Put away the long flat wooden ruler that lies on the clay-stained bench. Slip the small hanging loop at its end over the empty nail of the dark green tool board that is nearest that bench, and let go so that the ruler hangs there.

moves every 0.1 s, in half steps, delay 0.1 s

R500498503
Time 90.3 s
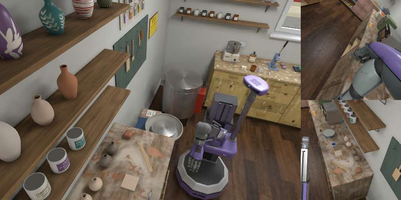C539 R583766432500600500471500404093t515490622i521603619m504605623r487605619l472601598e599733475

Rm500499500
Ri498500500m500485501r500493502l500498501
R501498502i496500500m500461494r500464501l501481507
Ri495500500m501442477r501441485l504457503
Rm502447465r503437465l509439482
Rm502468470r505459461l509450468
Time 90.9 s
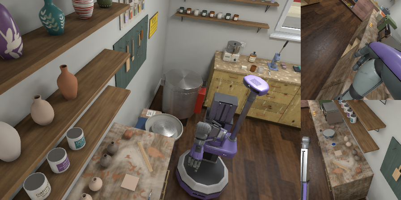C539 R584766433500600500471500404076t515490622i517603619m505558612r487560616l473573605e599733475

Ri499500500r503483470
Rm501497493r501497490l503491483
Rm500499497r500499493l502498494
R492506509500504500500t500504500i500497501l501499497
R478518521499508498500t500507500i500494502l501500498
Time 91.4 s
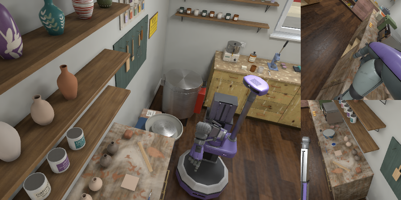C539 R583767433500600500471500404064t515491622i516603619m506537587r491532580l482532572e599733475

R459534539498514497500t500510500i499491503
R446544551498518497500t500511500i499490503
R436554561498522497500t500511496i499489497
R431558565498524497500t500512489i500489491
R428560567498526497500t500510487i501489486
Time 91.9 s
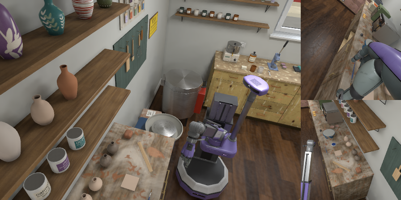C539 R572776443502600498458499409042t515505620i515589621m506536587r491532578l482532570e593741483

R427560570498526497500t501509488i502490486
R428560567498526497500i501497493
R428562567498526497500t501505496i501497496
R429560566496526498500t500508498i500494498m500499498r500499498l501500499
R429562569498526497500t500501500i500499499m501500500r500499500l500500501
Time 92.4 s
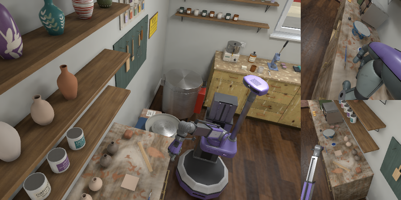C539 R555791459505600494440499420025t517517606i516578606m506536587r491532578l482532570e582756498

R429560569498526497500t500505499i500496499m500500499r500499499l501500500
R428560567498526497500t500498500i500502500m500500501l500500501
R429560566498526497500
R429560566499526498500m500500501
R429560566499526498500
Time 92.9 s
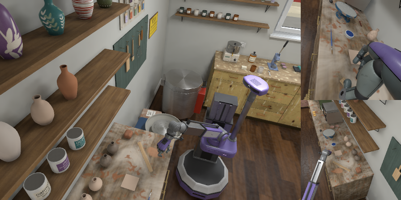C539 R537807475507599490424499435022t516520606i517577605m506536587r491531578l482532570e572770511

R431562567498526497500
R432566566498524497500
R433570563498524497500
R436572561499522498500
R439574559499520498500
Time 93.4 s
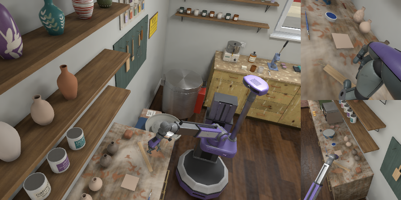C539 R520823491508599486412500453023t516519606i517577605m506536587r491531578l482532570e561784522

R444574552499518498500
R451572547497514500500
R462560536498510501500
R473548528500508500500
R485530516
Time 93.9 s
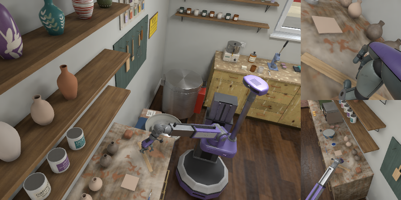C539 R508840502507598484407501463023t516519606i517577605m506536587r491531578l481532570e551799531

R493512508
hold
hold
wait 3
R503496500
hold
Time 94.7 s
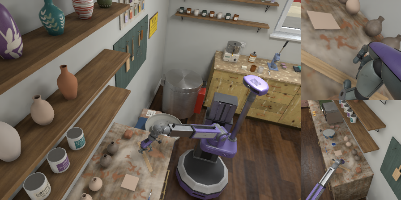C539 R506843504507598484406501465023t516519606i517577605m506536587r491531578l482532570e550802533

hold
hold
R500514497
R498532497
R498548497
R498552497500498500500
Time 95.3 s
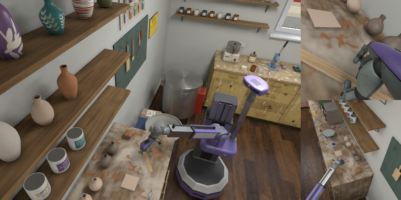C539 R506847503507598484406501465023t516519606i517577605m506536587r491531578l482532570e550805532

R499546498
R499540498
R500528500
R500520500
R501510502
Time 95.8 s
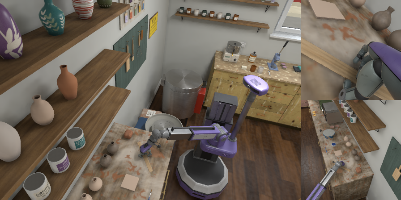C539 R506857503507598484407501464023t516519606i517577605m506536587r491531578l482532570e549815532

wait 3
Rt500503499i500497500
Rt500504498i500495500
R502500499
Rt501504499i501495500
Rt501504500i501495500
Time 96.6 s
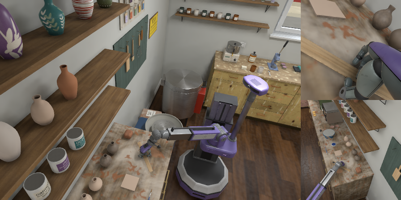C539 R506858503507598484407501464017t517523604i517573605m506536587r491531578l481532570e549815532

Rt501504500i501495500
Ri500495500
Rt500502500i500495500
R501500502t500500499i500498499
Rt500502498i501497498m500499497r500500497l501500498
Rm500498496r500499496l501500497
Rt500505499i501495499m500498496r500499496l502499496
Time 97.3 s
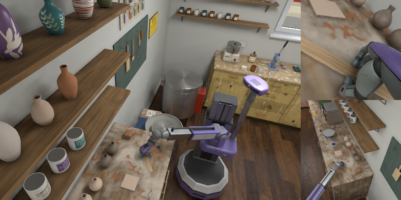C539 R506858503507598484407501464011t518526604i518567605m506536586r491531578l482532570e550815532

Rm500499496r500499496
R500502500i500495499m500499497r500499496l501500497
Rt500506497i501494498m500499496r500499496l501500497
Rt500507497i501493498m500499496r500499496
Rt500508497m500499496r500499496l501500498
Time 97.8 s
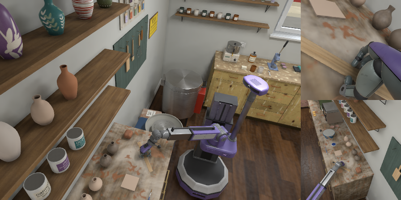C539 R506857503507598484407501464008t518526605i518566604m506533580r492529572l483531564e550815532

Ri501492497m500499496r500500496l501500498
Rt500509496i501491496m500500497l501500497
R502502499t500510496m500500497r500500496
R502496499i501490496m500500497r500500496l501500498e500496500
R500486500t501511495m500500496r500500496l501500498e500486497
R500470500e499472498
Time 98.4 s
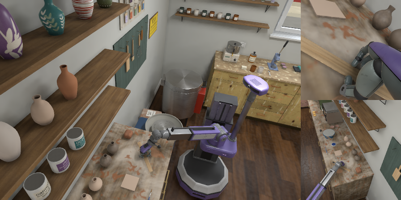C539 R506857503507598484407501464008t518527605i518566605m507533573r492529567l483531559e550815532

R500456500e499458498
R502444499i502489494m500500499r500500497l500500499e500446500
R503446500e500448500
R503448500e500450500
R501452502e500452500
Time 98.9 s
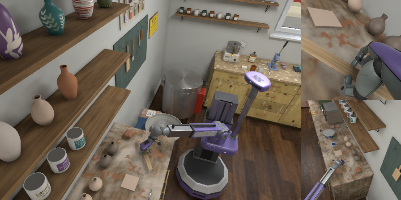C539 R506845503507598484407501464008t519527605i518567605m507533571r492529564l483531557e550803532

R500448500e499450498
R500448500e500450500
Rt499510496m500500499e500468500
R503472500e500474500
R503464500e503464500
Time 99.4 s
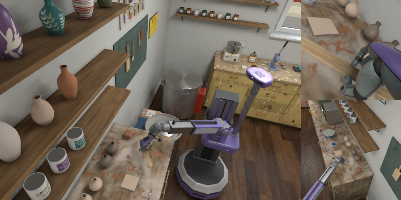C539 R506836503507598484407501464008t518527605i518567605m507533570r492529564l483531557e549794532

R501454502e500456500
R500454500e500454500
R500456500e500456500
R503458500e502460499
R503460500e502462499
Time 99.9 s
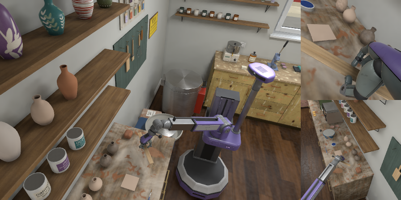C539 R506826503507598484407501464008t518527605i518567605m507533570r492529564l483531557e549785532

R503458500e502460499
R500458500e500458500
R500458500e500458500
R501464502e500464500
R503476500e501476502
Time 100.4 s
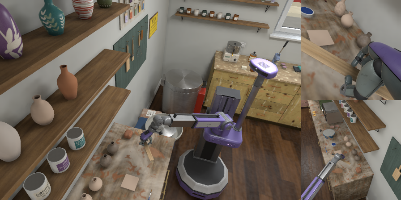C539 R506816503507598484407501464008t518527605i518567605m507533570r492529564l483531557e549775532

R503488500
hold
hold
hold
hold
R501496502
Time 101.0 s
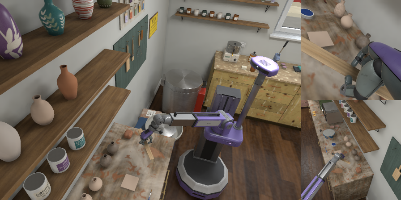C539 R506814503507598484407501464008t518527605i518567605m507533570r492529564l483531557e550772532

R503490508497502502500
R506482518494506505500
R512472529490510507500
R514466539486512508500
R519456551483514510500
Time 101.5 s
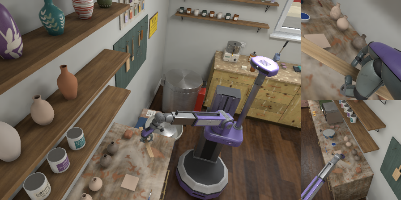C539 R507811506503598479405496468008t518527605i518567605m507533570r492529564l483531557e552771536

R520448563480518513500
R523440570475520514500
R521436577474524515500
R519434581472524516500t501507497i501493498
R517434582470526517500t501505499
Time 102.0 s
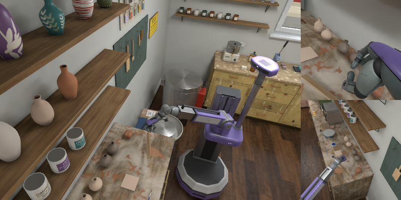C539 R511797522487592462403481486000t518536601i520556600m507533570r492529564l483531557e565767552

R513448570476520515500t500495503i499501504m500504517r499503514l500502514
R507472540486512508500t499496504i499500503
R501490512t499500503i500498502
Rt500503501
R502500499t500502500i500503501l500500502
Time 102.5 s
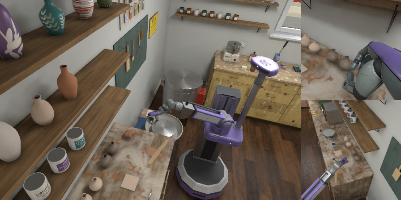C539 R512788533475584452404472501000t518538604i520553603m507536586r491532578l482532570e574765563

R508510497502504499500t500496500i499508502
R513524490504510495500t500493501i498512502
R521544482507518490500t500490500i498512501
R528558477511524484500t499489500i498511500
R532570473511528482500t499489502i499511500
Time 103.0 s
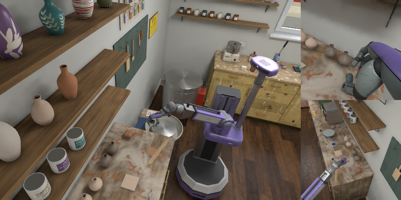C539 R515794531476587456403477508006t518530604i518566605m507537587r491532578l482532570e576768560

R534576472513530480500t499490502i499510500
R536578471513530480500
R536580471513532480500
R536584471513532480500
R536588471514530479500
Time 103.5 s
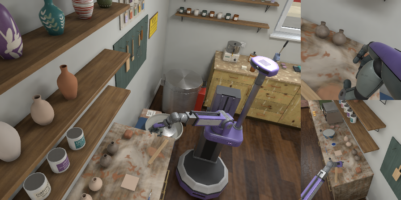C539 R523814525481593470406490531023t517519606i517577605m507537587r491532578l482532570e582777544

R533594470513528480500
R531598472512528483500
R528596477509522486500
R522590483509516488500
R516574488506510491500
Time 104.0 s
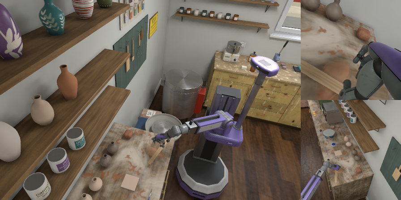C539 R532840518489598483415500552023t517519606i517578605m507537587r491532578l482532570e584795527

R511554492504508495500
R506532495
R503514500
hold
hold
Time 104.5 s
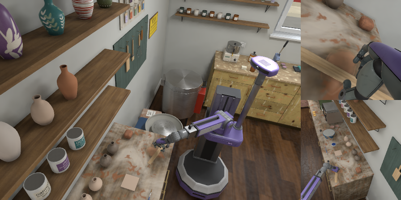C539 R533848517491598485417501555023t517519606i517578605m507537587r491532578l482532570e584801525

hold
R499514498
R497532500499498498500
R497542500
R498538501
R500530500
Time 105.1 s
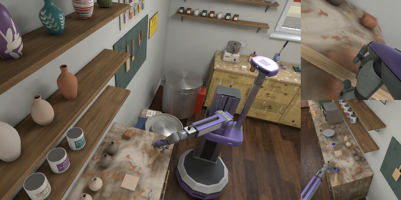C539 R532854517492598485416502554023t517519606i517578605m507537587r491532578l482532570e584806525

R500522500
hold
R501504502
hold
hold
Rt500503498i500497500
